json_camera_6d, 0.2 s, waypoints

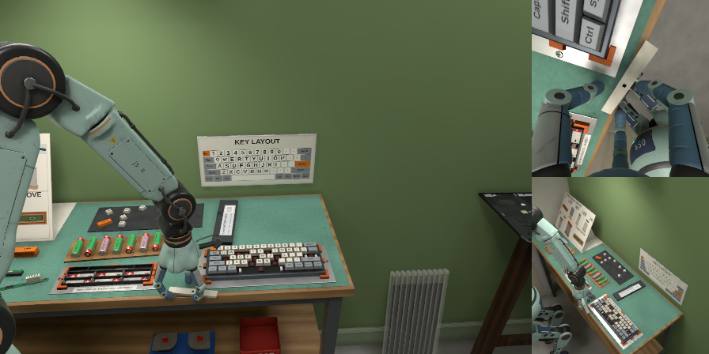R -193 266 927, -2 87 50, -11 49 -86, 51, tips 0 -34 147, 29 17 147, -29 17 147. Base. Camera 716, 1 -86 -50
{"arm": {"position": [-0.193, 0.266, 0.927], "rotation": [0.994, 0.067, -0.086, -0.108, 0.494, -0.863], "gripper": 0.051, "thumb": [0.000, -0.034, 0.147], "index": [0.029, 0.017, 0.147], "middle": [-0.029, 0.017, 0.147]}, "base": [0.000, 0.000, 0.000]}

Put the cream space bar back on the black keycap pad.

{"arm": {"position": [-0.192, 0.267, 0.928], "rotation": [0.993, 0.071, -0.093, -0.116, 0.494, -0.862], "gripper": 0.051, "thumb": [0.000, -0.034, 0.147], "index": [0.030, 0.017, 0.147], "middle": [-0.029, 0.017, 0.146]}, "base": [0.000, 0.000, 0.000]}
